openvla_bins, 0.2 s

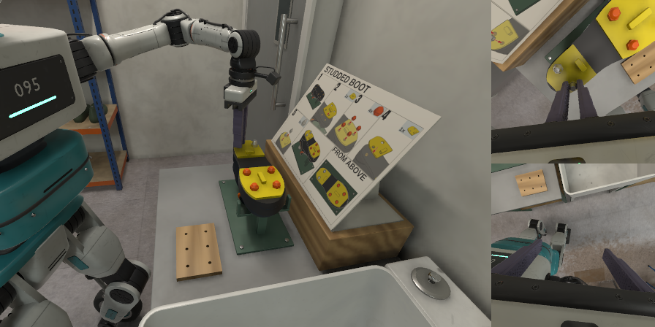R -298 -45 201, -6 84 54, -12 53 -84, 128. L -18 -64 755, -6 84 54, -31 50 -81, 17. Base. Camera 536, 6 -84 -54

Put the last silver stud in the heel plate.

128 128 128 128 128 128 255 128 128 128 128 129 128 54 128 128 128
